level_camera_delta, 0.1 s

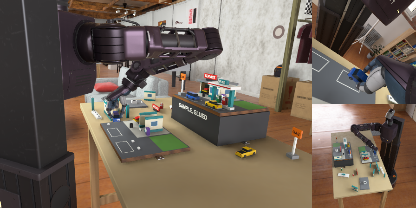R -146 258 819, -1 100 0, -97 -1 -26, 14, tips 14 20 104, 13 56 105, 6 38 52, -9 36 47, -18 35 42. Base. Camera 1187, 1 25 97, 100 -3 0

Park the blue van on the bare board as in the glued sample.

R495523496500485500486t502519494i502482494m500500501r500500500l500500500
